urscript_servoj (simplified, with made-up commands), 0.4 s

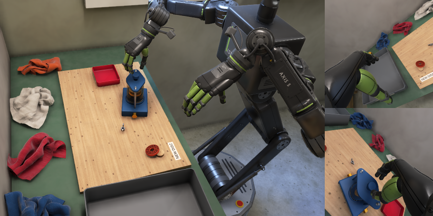R joints 79 46 -68 121 59 -82 53, 472 -118 213, 2 1 -100, 95 31 2, 36, tips 15 21 124, 23 72 126, 6 72 125, -10 40 66, -22 39 59. L joints 96 70 -52 120 85 -103 47, 401 303 371, 0 0 -100, -100 0 0, 96, tips 15 12 123, 21 -106 124, 4 -106 125, -13 -107 122, -28 -104 102. Torso joints 457. Base. Camera 778 849 926, -31 -67 -67, -94 34 9
right: servoj([1.3749, 0.7965, -1.1910, 2.1046, 1.0352, -1.4371, 0.9274])
right: rq_move(160)
right: set_thumb([0.015, 0.021, 0.124])
right: set_index([0.023, 0.072, 0.126])
right: set_middle([0.006, 0.072, 0.125])
right: set_ring([-0.010, 0.040, 0.066])
right: set_little([-0.022, 0.039, 0.059])
left: servoj([1.6717, 1.2153, -0.9012, 2.1003, 1.4881, -1.7935, 0.8128])
left: rq_move(0)
left: set_thumb([0.015, 0.012, 0.123])
left: set_index([0.021, -0.106, 0.124])
left: set_middle([0.004, -0.106, 0.125])
left: set_ring([-0.013, -0.107, 0.122])
left: set_little([-0.028, -0.104, 0.102])
set_torso([0.457])
set_base([0.000, 0.000, 0.0000])

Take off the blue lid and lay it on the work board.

right: servoj([1.3339, 0.8072, -1.2350, 2.1114, 0.9758, -1.3878, 0.9447])
right: set_ring([-0.010, 0.040, 0.065])
right: set_little([-0.022, 0.039, 0.060])
left: servoj([1.6694, 1.2177, -0.9017, 2.1030, 1.4873, -1.7905, 0.8135])
set_torso([0.458])
set_base([0.000, 0.000, 0.0002])
